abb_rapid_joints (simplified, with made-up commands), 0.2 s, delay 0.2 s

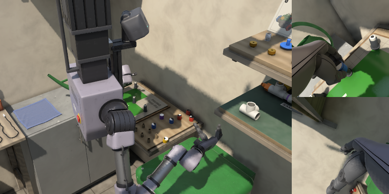R joints -12 26 134 56 -27 82, 479 -196 372, 36 91 21, 93 -32 -19, 96, tips 15 -12 123, 26 105 124, 5 106 125, -16 106 122, -40 102 103. L joints -3 48 80 11 -79 92, 363 698 89, 0 1 -100, 4 -100 -1, 20, tips 15 -32 123, 22 -66 125, 5 -66 125, -12 -43 55, -28 -40 51. Torso joints 589. Base. Camera -276 -1206 1385, 33 76 -57, 92 -40 0
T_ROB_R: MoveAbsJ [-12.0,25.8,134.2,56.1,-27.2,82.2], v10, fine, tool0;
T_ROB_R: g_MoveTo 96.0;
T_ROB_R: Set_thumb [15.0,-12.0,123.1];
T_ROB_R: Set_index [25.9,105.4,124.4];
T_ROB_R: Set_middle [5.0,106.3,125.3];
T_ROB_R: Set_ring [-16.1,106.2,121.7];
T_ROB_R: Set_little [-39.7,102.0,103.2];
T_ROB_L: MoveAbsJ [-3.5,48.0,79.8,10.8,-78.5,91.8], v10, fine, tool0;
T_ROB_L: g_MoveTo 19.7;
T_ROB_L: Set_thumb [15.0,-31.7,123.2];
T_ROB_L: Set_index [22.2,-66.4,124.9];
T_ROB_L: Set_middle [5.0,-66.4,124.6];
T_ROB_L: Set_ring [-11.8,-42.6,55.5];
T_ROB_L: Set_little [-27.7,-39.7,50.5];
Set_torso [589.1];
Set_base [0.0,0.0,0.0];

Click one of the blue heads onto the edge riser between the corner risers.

T_ROB_R: MoveAbsJ [-12.2,26.4,134.2,56.0,-26.9,82.7], v20, fine, tool0;
T_ROB_L: MoveAbsJ [-3.9,46.9,79.4,10.1,-77.8,92.0], v30, fine, tool0;
T_ROB_L: g_MoveTo 4.9;
T_ROB_L: Set_thumb [22.2,-76.6,96.3];
T_ROB_L: Set_index [20.2,-39.7,113.9];
T_ROB_L: Set_middle [5.0,-41.7,112.4];
T_ROB_L: Set_ring [-11.6,-42.7,55.4];
T_ROB_L: Set_little [-27.3,-39.4,50.7];
Set_base [0.0,0.1,0.0];
